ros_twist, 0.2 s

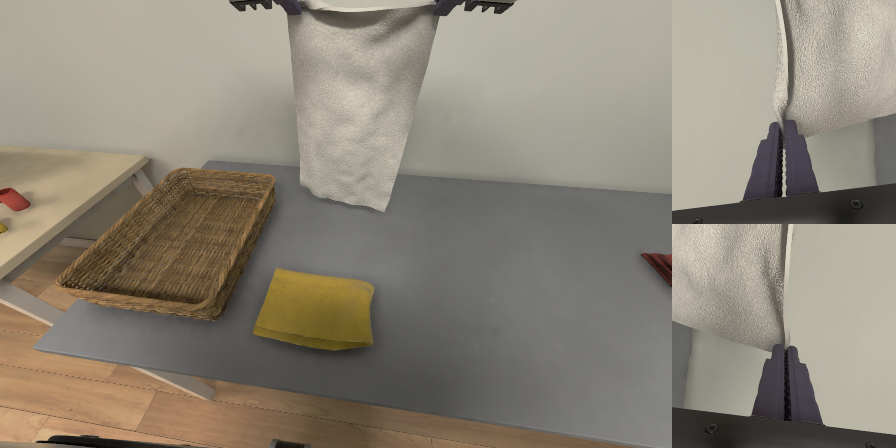R 677 -110 1274, 87 14 -47, 47 0 88, 2. L 677 132 1274, 87 -14 -47, -47 0 -88, 5. Base. Head 6 46. Camera 150 8 1303, 69 7 -72, 10 -100 0

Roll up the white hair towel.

right_twist: {linear: {x: 0.000, y: 0.000, z: 0.088}, angular: {x: 0.00, y: 0.00, z: 0.00}}
right_gripper: {position: 0.000}
left_twist: {linear: {x: 0.000, y: 0.000, z: 0.087}, angular: {x: 0.00, y: 0.00, z: 0.00}}
left_gripper: {position: 0.006}
cmd_vel: {linear: {x: 0.000, y: 0.000}, angular: {z: 0.00}}
head: {pan: 0.00, tilt: 0.00}
